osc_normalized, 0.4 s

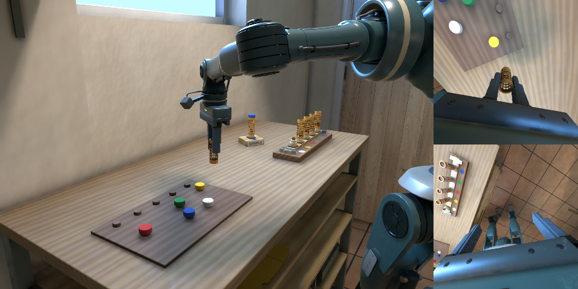R 399 -120 377, 0 0 -100, 0 -100 0, 110. L 206 569 110, 0 0 -100, 96 27 0, 24. Base. Camera -690 648 392, 95 -9 -29, -10 -100 0

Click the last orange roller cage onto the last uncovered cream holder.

[0.000, 0.000, 0.000, 0.000, 0.000, 0.000, -1.00, 0.375, -0.473, 0.049, 0.005, 0.000, -0.184, 0.62, 0.000, 0.000, 0.000]
